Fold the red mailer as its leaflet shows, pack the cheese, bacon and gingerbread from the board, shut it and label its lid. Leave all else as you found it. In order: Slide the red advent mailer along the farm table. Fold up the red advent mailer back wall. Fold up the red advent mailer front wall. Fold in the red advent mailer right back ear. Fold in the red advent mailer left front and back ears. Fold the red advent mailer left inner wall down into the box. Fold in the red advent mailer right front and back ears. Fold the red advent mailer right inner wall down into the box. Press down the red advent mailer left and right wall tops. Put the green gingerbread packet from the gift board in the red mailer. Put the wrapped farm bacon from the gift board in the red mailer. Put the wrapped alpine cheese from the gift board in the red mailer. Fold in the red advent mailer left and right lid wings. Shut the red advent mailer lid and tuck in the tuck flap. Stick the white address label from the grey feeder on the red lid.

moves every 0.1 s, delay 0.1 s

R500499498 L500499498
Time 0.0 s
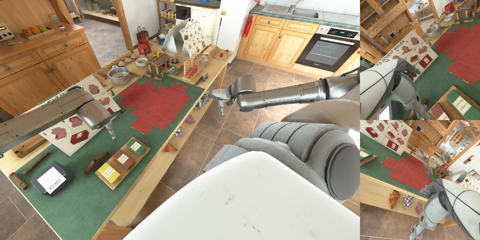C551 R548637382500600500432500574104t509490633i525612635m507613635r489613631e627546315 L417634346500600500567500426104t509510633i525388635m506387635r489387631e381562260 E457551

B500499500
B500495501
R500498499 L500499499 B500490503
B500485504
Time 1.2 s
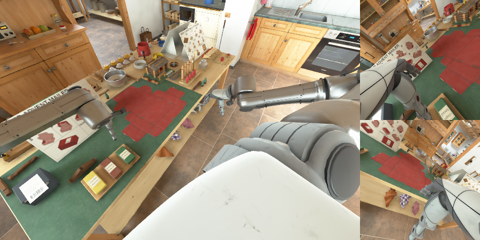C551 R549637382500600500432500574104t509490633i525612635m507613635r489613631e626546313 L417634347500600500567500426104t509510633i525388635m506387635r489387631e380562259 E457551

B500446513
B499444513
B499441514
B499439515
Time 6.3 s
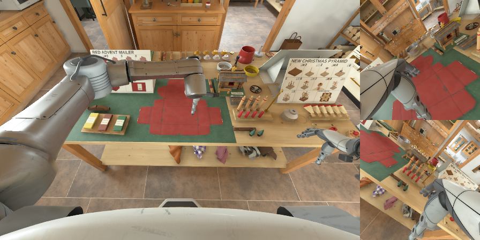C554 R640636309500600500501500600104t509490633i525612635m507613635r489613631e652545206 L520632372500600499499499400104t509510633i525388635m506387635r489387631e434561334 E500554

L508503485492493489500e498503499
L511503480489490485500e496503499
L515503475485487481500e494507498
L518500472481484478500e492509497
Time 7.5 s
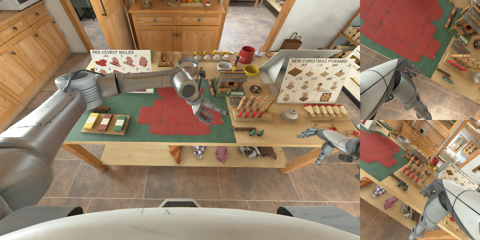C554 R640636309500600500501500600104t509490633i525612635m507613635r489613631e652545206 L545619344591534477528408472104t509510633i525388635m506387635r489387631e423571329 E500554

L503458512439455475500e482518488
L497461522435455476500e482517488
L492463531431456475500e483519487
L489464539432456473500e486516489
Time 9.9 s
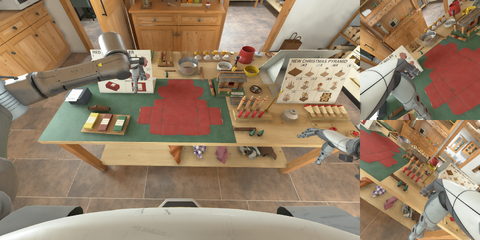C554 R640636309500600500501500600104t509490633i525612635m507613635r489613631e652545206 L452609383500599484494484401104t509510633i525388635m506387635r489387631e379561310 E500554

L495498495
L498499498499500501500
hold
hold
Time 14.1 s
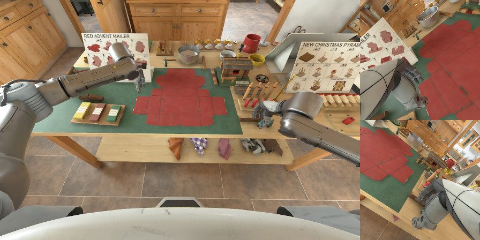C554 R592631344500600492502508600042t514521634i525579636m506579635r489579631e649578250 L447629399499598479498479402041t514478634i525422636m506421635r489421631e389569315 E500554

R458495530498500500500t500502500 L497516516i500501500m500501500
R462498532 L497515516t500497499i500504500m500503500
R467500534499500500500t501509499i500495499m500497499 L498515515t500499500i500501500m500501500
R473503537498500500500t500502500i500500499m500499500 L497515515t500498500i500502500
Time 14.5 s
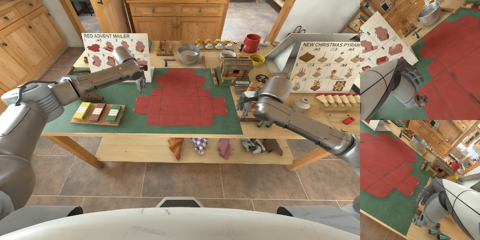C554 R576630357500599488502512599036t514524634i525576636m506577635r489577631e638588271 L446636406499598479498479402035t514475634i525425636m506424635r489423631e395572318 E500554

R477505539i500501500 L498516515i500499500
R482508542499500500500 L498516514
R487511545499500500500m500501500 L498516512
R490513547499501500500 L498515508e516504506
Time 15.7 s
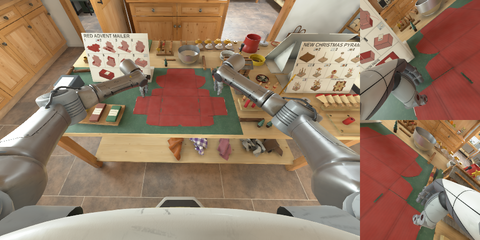C555 R560647410499598478502522598034t514525634i525576635m506577635r489577631e596588313 L445655415499598479498479402034t514475634i525424636m506424635r489423631e409580320 E500554

R501527502 L500506498
R502524498e491507500 L501506498
R502518498 L500508497
R501510499 L500508497i501498500
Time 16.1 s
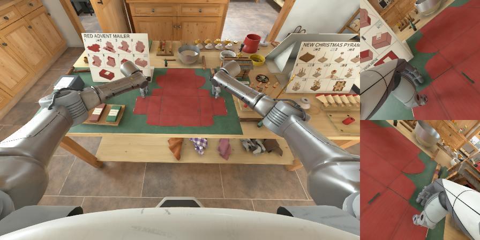C554 R560657412500598479502521598034t514525634i525576635m506576635r489577631e590590315 L445657416499598480498480402033t514475634i524426635m506424635r489423631e410581321 E500554

R501507498
Ri500502501 L500508497498500500500i501497501
Ri500503501
Rm500501501 Li501496502m500498501
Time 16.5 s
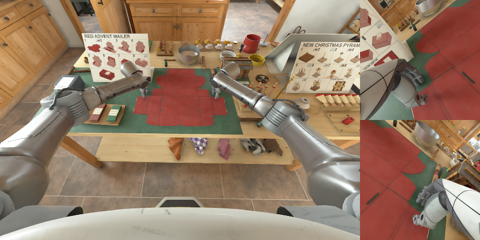C554 R560657414499598481502519598033t514525634i524573635m506575635r489577631e589591315 L445657416500598481498481402033t514475634i525426634m506425635r489423631e410582321 E500554

R501506495i501505501 L500507495i501495502
R502502488 L500503487i501494502
R502499479i501505501m500501501 L501500479m500498501
R502499472 L501501472i501497501
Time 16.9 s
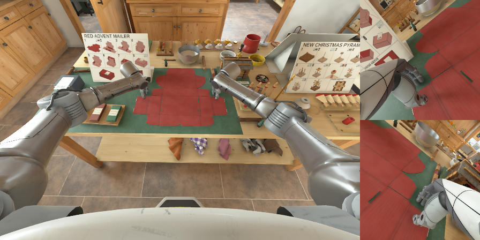C554 R560657411499598481502519598035t514525634i525578635m506576636r489577631e591591314 L445656414500598481498481402036t514475634i525421636m506423635r489423631e408582320 E500554

R501500470i500500501 L500502468m500501500e478502488
R501500469m500499499 L499502467i500501500
R500501469i500498500 L499503468i500502499
R500501469 L499503468i499503499
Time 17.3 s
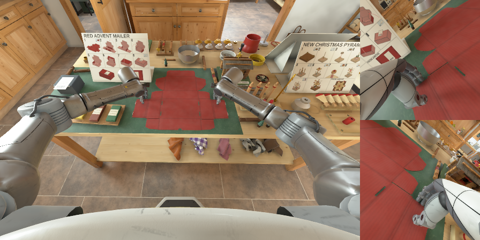C554 R560656399500598481502519598036t514525634i525579636m506577636r489577631e601596306 L445656402500598481498481402037t514474634i526420636m506423636r489423631e397583314 E500554

R501501469i499497499 L499502469i499503499
R501501469e515505485 L499501469i499503500
R501500470e514504485 L500501469
R500500470i500499500e513504485 L500501469i500502500
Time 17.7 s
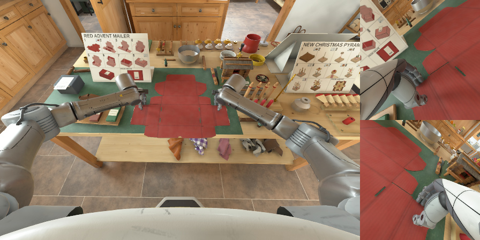C554 R560657387500598480502520598034t514525634i525576635m506576635r489577631e608599298 L445657390499598480498480402035t514474634i525424635m506424635r489423631e389584307 E500554

R500500470i500499500 L499501469i500501500
R500500470 L499501469
R501500472 L499501471
R500500476 L500501475
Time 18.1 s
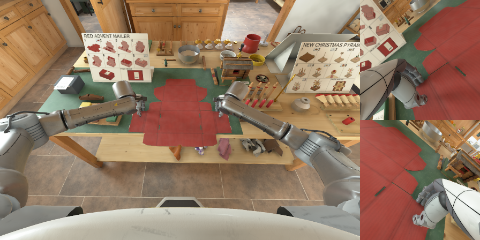C554 R559657375499598480502520598034t514525634i525576635m506576635r489577631e614601290 L445657378500598480498480402034t514474634i525424635m506424636r489423631e382586301 E500554

R500498481500499499500t500498500i500502500m500502500r500502500 L499498482499500499500t500499500i500502500m500502500r500502500e492497494
R495486488502494497500t499495500i500506500m500506500r500506500 L496485495499499493500t501496500i500506500m500506500r500505500
R489474493505489494500t499491500i500510500m500509500r500509500 L494471509499498487500t501492500i500509500m500509500r500508500
R483476491508486493500t498490500i500511500m500510500r500510500 L494473519498499483500t502490501i500505500m500506500r500510500
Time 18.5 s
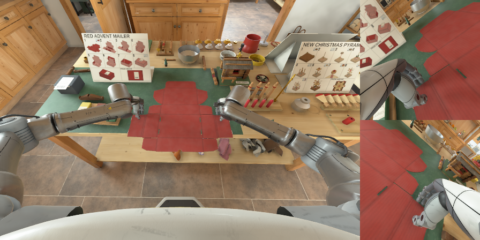C554 R558653368503598483497517598041t514522634i525579635m506580635r489580631e617602286 L444653373506598479497480402028t515472634i525428636m506428636r489426631e377584297 E500554

R479488485508485494500t498489500i500511500m500511500r500511500 L496485523498500482500i500506500m500506500r500505500
R478496481508484495500t498491500i500509500m500509500r500509500 L498494524499501481500t500497500i500504500m500504500r500505500
R477498480509484495500i500505500 L498497525499501481500t500498499i500502499m500501499
R477499479509485495500 L498498526499501481500t501493498i500504499m500502499
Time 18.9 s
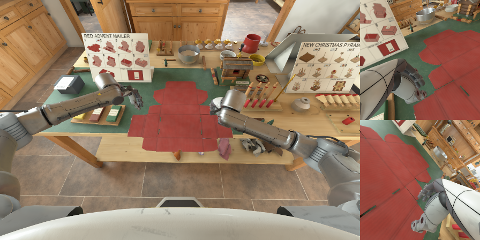C554 R550648363515599497476506597066t512510634i525593636m506592635r489593631e619601285 L444647383531592476491478403013t516464635i525435636m506435636r489434631e375580297 E500554

R477499479509485495500e500504496 L499499526500501481500t500499500i500501500m500501500
R477499479509485496500 L499500526500501481500
R478499479509485496500 L498499526499500481500
R478499480509485495500 L499499526499500482500
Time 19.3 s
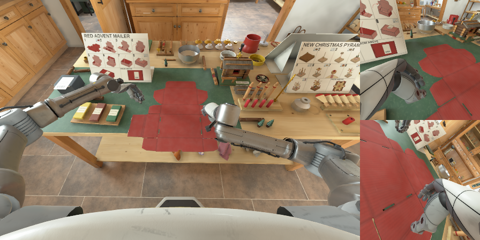C554 R541647356521597515456496590069t512509634i525593636m506594635r489594631e619604283 L444647394554580474483480404010t516462634i525437635m506436635r489436631e380581301 E500554

R478499480509484495500 L500499523500501483500
R478499480509484495500 L501499514500501489500
R479500479509485495500 L501499504500500496500
R479499479509485495500
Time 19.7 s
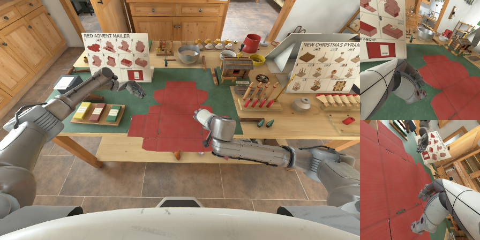C554 R532647349523592531439489578069t512509634i525593636m506594635r489594631e618606280 L445646402569567472478482404010t516463634i525437635m506436635r489436631e390586307 E500554

R478499479509485496500
R478499480509485496500e497501501
R479500480508484495500e497501502
R479499481509484495500e497501502
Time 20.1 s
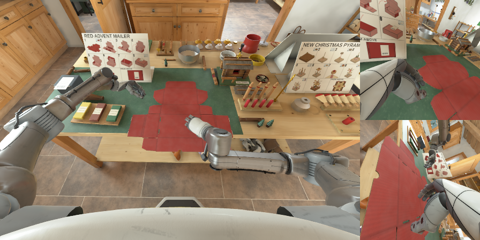C554 R522646341520584550420485559069t512509634i525593636m506594635r489594631e616609279 L445646402569567472479482404010t516463634i525437635m506436635r489436631e390586308 E500554

R479500480509485495500
R479499480509485495500
R480500480509485495500
R480500480509485496500
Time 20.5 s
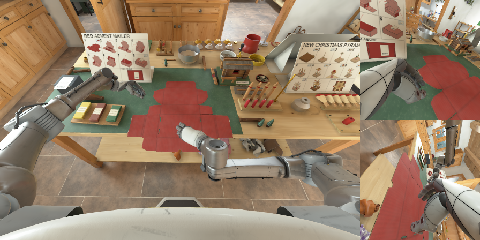C554 R512646333514575564408485537069t512509634i525593636m506594635r489594631e615610279 L445646402569567472479482404010t516463634i525437635m506436635r489436631e390586308 E500554

R481502481508485496500
R485507483506488497500
R490514485504492498500
R495522486502496499500e497507491
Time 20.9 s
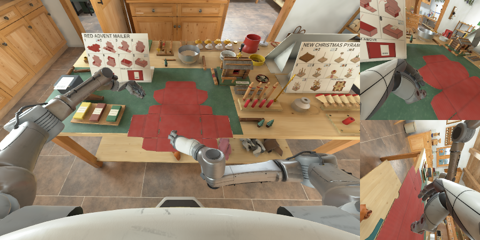C554 R505647327506568573403487520069t512509634i525593636m506594635r489594631e613612279 L445646402569567472479482404010t516463634i525437635m506436635r489436631e390586308 E500554

R499524488e498508490
R501516492
R501506496
hold
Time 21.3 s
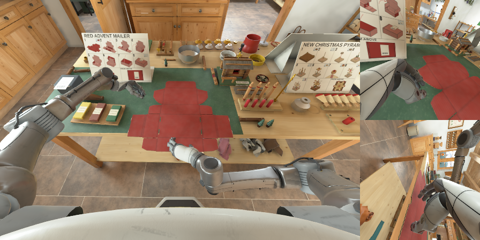C554 R504655323504566575402488516069t512509634i525593636m506594635r489594631e612615275 L445646402569567472479482404010t516463634i525437635m506436635r489436631e390586308 E500554

hold
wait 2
R501498499 L502499499
hold
L502498499
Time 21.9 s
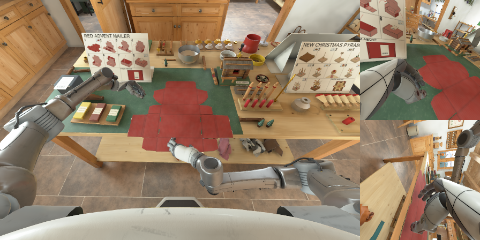C554 R504655323504566575402488516069t512509634i525593636m506594635r489594631e612615275 L445646402569567472479482404010t516463634i525437635m506436635r489436631e390586308 E500554

hold
hold
hold
R501505501
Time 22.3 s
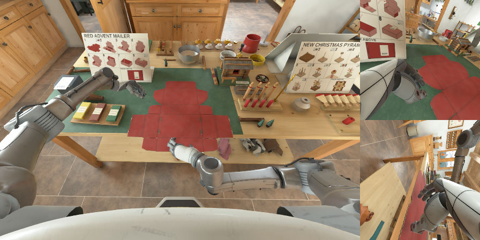C554 R504655323504566575402488516069t512509634i525593636m506594635r489594631e612615275 L445646402569567472479482404010t516463634i525437635m506436635r489436631e390586308 E500554

R501512503
R501515504
R501515504
R501515505
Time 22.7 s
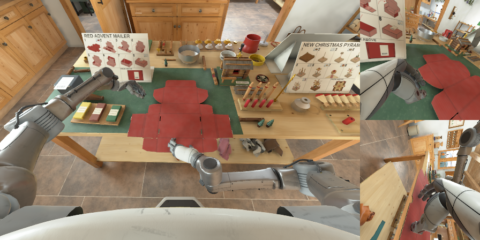C554 R504660324504566575402488516069t512508634i524593635m506594635r489594631e612616274 L445646402569567472479482404010t516463634i525437635m506436635r489436631e390586308 E500554

R501514505 L502500499500500499500
R501509503 L509501499499498493500
Ri501500500 L517503499497497486500
L522503500497497483500
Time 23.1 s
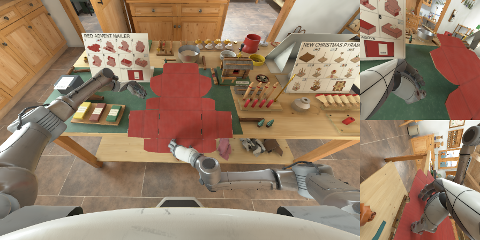C554 R504665326504566575402488516069t512508634i524594635m506594635r489594631e611617272 L448647402574562473479482404010t516463634i525437635m506436635r489436631e392587308 E500554

L523503500497497483500
L522504500496497483500e526511507
L522504500496497483500e529509509
L526503500496497484500e531508509
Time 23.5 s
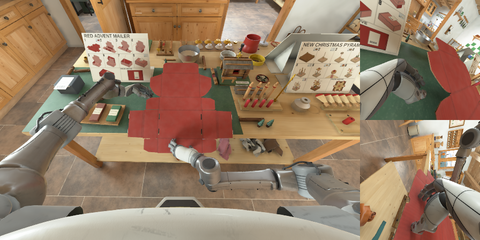C554 R504665326504566575402488516069t512508634i525594635m506594635r489594631e611617272 L457648403588540473479482404010t516463634i525437635m506436635r489436631e400594309 E500554

L531503498495497486500
L535501497492497490500
Ri500499500 L534499496490497494500
L523497493487498498500
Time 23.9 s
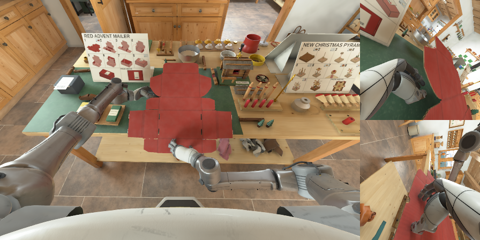C554 R504665326504566575402488516069t512508634i525594635m506594635r489594631e611617272 L471648403594521474479477405010t516463634i525437635m506436635r489436631e410598311 E500554

L510496490484499501500
L503494489483500503500
R500499500i501498500 L502495489484500503500
R501493503 L501496493490500502500e493490504
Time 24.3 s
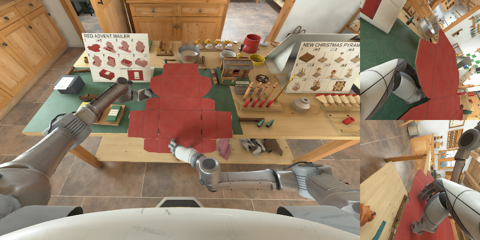C554 R504665326504566575402488516069t512508634i524594635m506594635r489594631e611617272 L475647399594516471481455413010t516463634i525437635m506436635r489436631e407598310 E500554

R501485508
R502481514e503487519
R504481520i500501500
R507483529i499501500
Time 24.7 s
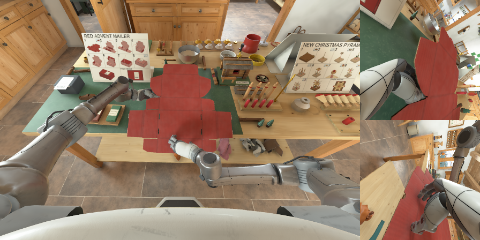C554 R505659330504566575402488516068t512508634i525592635m506594635r489594631e612614276 L475647398594516470482450415010t516463634i525437635m506436635r489436631e404595310 E500554

R508484537
R510485540
R510487538e504479522
R507495526
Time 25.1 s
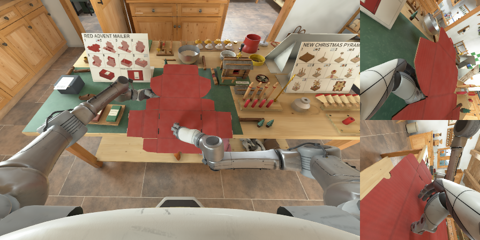C554 R508653346504567575402488516069t512508634i525593635m506594635r489594631e614607284 L475647398594516470481450415010t516463634i525437635m506436635r489436631e404595310 E500554

R504503514
R503510505
R502515502
R502520501i501500500
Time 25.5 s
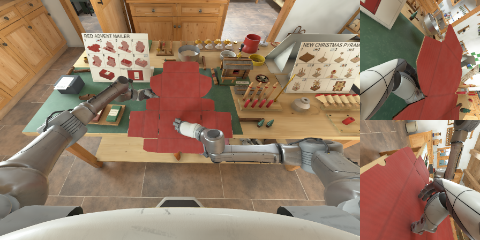C554 R510654351504566575402488515069t512509634i524594635m506594635r489594631e614604288 L475646398594516470481450415009t517461634i525437635m506436635r489436631e404595310 E500554

R503523500
R503520499
R502514498t500499500 Lt499504501
hold
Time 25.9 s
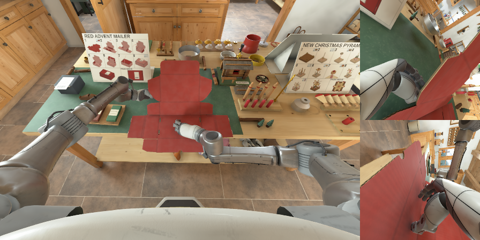C554 R510658352505565576402489515069t512509634i524594635m506594635r489594631e613606286 L475647398594515470481450415009t517461634i525437635m506436635r489436631e405595311 E500554

Ri502499501
Rt500499500 L501499499500500501500
Ri503499501 L500497491505502501500t499503500
Rt500499500 L499494481512503501500
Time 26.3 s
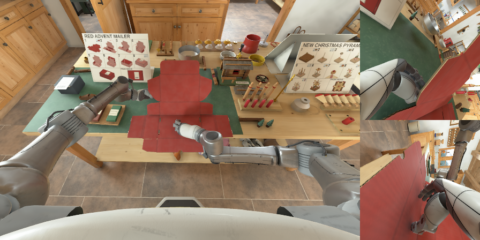C554 R510658352504565576402489515069t512509634i524594636m506594635r489594631e613606286 L475646398594516470481451415010t516462634i525437635m506436635r489436631e405595311 E500554

Rt500498500 L497493476516506501500
Ri503499500 L497494477516509502500
L499495481515511503500t499504501
Ri504499500 L500497483514512504500
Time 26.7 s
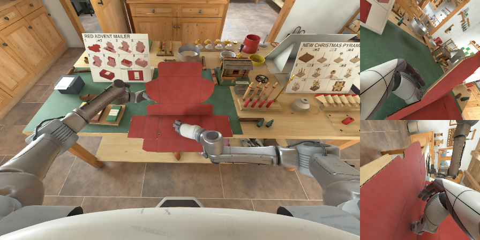C554 R510658352504565576402489515069t512509634i524594636m506594635r489594631e614607286 L474644389590525464472469409009t517461634i525437635m506436635r489436631e397598304 E500554

L500498488513513505500
L500499493512513506500t499505501
L501499496513513506500
L501500497513513506500
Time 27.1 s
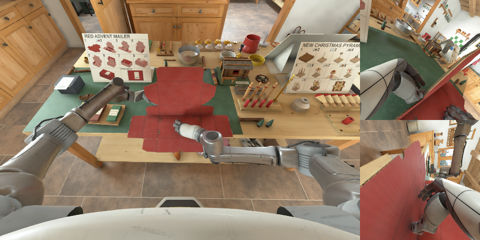C554 R510658352504565576402489515069t512509634i524594635m506594635r489594631e613607286 L474644385580539455458484411008t517461634i525437635m506436635r489436631e397598304 E500554

Rt499497501 L501500496512514506500t499507502
L501499494512514507500
Ri504499500 L502498491512513508500e499491507
L501499488512513508500t499507502e496491505
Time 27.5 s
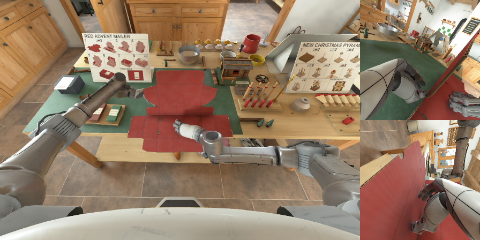C554 R510658352505565576402489515068t512509634i524594635m506594635r489594631e613607286 L473645383566555449442496419009t517461634i525437635m506436635r489436631e399596307 E500554

Rt499495500 L502499487512513508500t499507502
Rt500501500i501497500m500499500 L502499487512512508500t499508501
Rt500507499i500495500m500497500 L502499487513512507500
Rt500507499 L501500486514511507500
